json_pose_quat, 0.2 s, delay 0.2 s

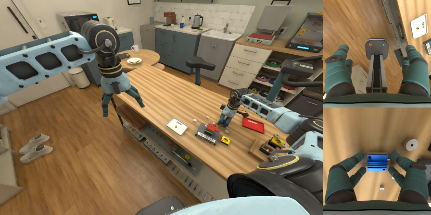R 405 -569 20, 0 0 -100, -58 81 0, 52, tips 18 -34 131, 19 34 131, -19 34 131, -19 -34 131. L 457 -2 312, 0 0 -100, 0 -100 0, 112, tips 19 66 131, 19 -66 131, -19 -66 131, -19 66 131. Base. Camera 129 -31 605, 65 -25 -71, -35 -94 0
{"right": {"position": [0.405, -0.569, 0.020], "rotation": [0.003, 0.306, -0.952, 0.001], "gripper": 0.052, "thumb": [0.018, -0.034, 0.131], "index": [0.019, 0.034, 0.131], "middle": [-0.019, 0.034, 0.131], "ring": [-0.019, -0.034, 0.131]}, "left": {"position": [0.457, -0.002, 0.312], "rotation": [0.001, -1.000, 0.000, 0.001], "gripper": 0.112, "thumb": [0.019, 0.066, 0.131], "index": [0.019, -0.066, 0.131], "middle": [-0.019, -0.066, 0.131], "ring": [-0.019, 0.066, 0.131]}, "base": [0.000, 0.000, 0.000]}

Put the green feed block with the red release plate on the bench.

{"right": {"position": [0.398, -0.541, 0.097]}}
